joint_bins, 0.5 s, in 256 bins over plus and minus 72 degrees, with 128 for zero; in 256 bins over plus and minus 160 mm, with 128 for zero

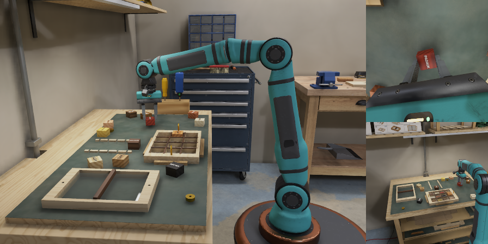R joints 14 6 97 0 77 63, 695 -159 63, 0 0 -100, 98 22 0, 42. Base. Camera 443 1218 466, 7 -95 -29, -100 -7 -1

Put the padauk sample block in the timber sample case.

118 121 130 128 133 146 91 128 128 128
